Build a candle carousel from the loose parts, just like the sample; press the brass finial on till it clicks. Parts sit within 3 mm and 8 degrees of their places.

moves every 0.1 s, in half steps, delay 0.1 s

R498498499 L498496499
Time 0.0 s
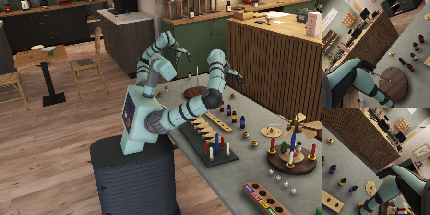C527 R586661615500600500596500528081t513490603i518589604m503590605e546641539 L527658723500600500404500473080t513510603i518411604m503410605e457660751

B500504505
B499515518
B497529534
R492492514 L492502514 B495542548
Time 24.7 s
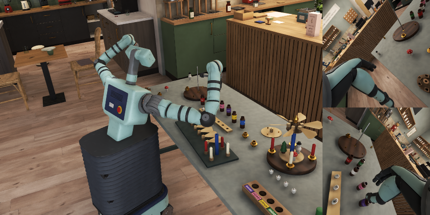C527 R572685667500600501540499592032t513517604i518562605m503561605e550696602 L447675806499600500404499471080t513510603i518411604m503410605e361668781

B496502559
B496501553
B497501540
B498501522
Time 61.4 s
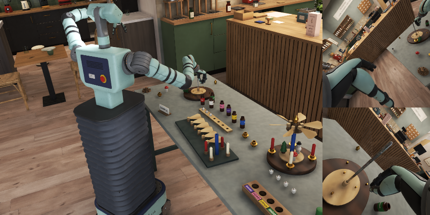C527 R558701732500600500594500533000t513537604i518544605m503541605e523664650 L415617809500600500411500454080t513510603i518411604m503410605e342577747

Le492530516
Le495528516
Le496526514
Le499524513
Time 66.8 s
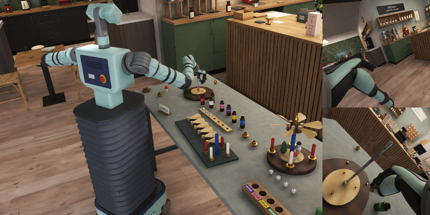C527 R558701732500600500594500533000t512536604i518544605m503541605e523664651 L383678798544579544521538410080t513510603i518411604m503410605e305646724

L602514477508504476500e562614503
L600502473508508479500e561588508
L582494474508508484500e554564508
L558492479505506489500e538540507
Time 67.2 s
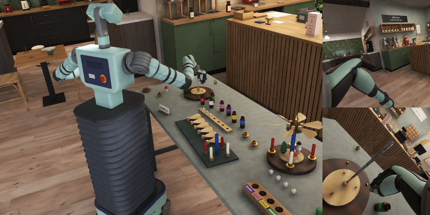C527 R558701732500600500594500533000t512536604i518544605m503541605e523664650 L406681794557567547524541412080t513510603i518411604m503410605e318667725

L531494489501504494500e523520505
L510496495
hold
hold
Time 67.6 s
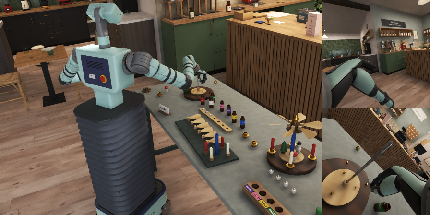C527 R558701732500600500594500533000t512536604i518544605m503541605e523664650 L412680792560564547524541412080t513510603i518411604m503410605e321669725

hold
hold
hold
L497496498
hold
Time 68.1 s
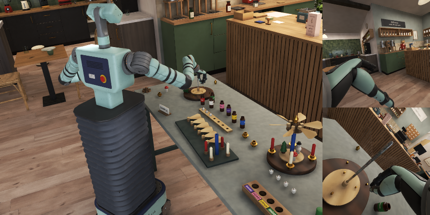C527 R558701732500600500594500533000t512536604i518544605m503541605e523664650 L412680792561565547524541412080t513510603i518411604m503410605e321669725

hold
hold
B500500497
B500500489
B501500478
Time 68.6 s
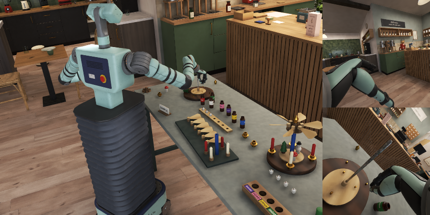C527 R560701729500600500595500531000t512536604i518544605m503541605e523664649 L415680792562565545522541411080t513510603i518411604m503410605e322669727

B501500467
L501498498 B501500457
B501500448
B501500441
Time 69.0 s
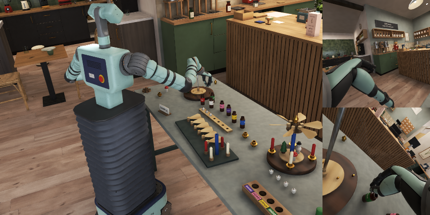C527 R568701711500600500598500519000t512536604i518544605m503541605e522664635 L432680791567565538511541410080t513510603i518411604m503410605e333669738

B501499434
B502499429
B502500425
B502500423
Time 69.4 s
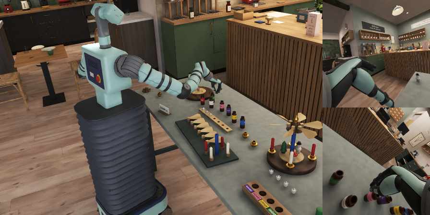C527 R578701677500600500600500498000t512536604i518544605m503541605e517664613 L462680785573565522491541409080t513510603i518411604m503410605e354669754

B502500423
B502500424
B501499427
B501499431
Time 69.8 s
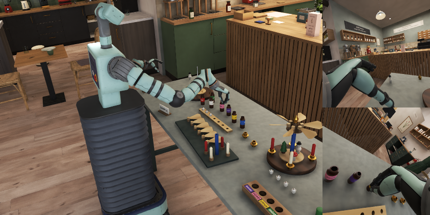C527 R580701639500600500597500475000t512536604i518544605m503541605e506664590 L492680771576565505471541414080t513510603i518411604m503410605e380669765

B502500437
B502500445
B501500453
B500500462
